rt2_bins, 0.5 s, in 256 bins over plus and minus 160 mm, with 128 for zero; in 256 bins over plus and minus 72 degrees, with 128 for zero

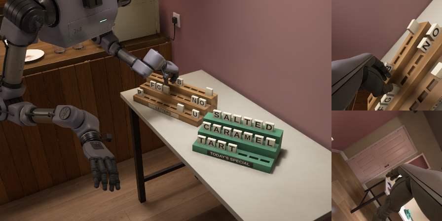R 421 -326 213, 38 -48 -79, 86 -13 49, 96, tips 15 -12 123, 26 105 124, 5 106 125, -16 106 122, -40 102 103. L 95 433 147, -29 18 -94, -25 -96 -11, 16, tips 15 -32 125, 22 -62 125, 5 -62 125, -11 -40 66, -27 -38 59. Base. Camera 1084 -851 965, -53 67 -52, 80 60 -4

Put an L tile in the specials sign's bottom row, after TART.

0 128 128 128 128 128 128 0 128 128 128 128 128 128 128 128 128 128 128 128 128 128 128 106 138 112 134 127 143 213 128 128 128 128 128 128 128 128 128 128 128 128 128 128 128 128 128 128
